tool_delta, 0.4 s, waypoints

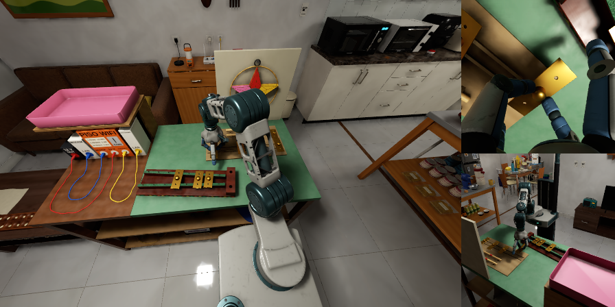R -93 642 575, 0 100 5, -100 0 -7, 22, tips 0 -19 157, 100 0 155, 0 22 158, -98 0 155. Base. Camera 726, 0 77 64, 100 0 0

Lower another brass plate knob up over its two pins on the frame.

R548591494499499497485t500513493i498500501m500480490r501500501 B500500500
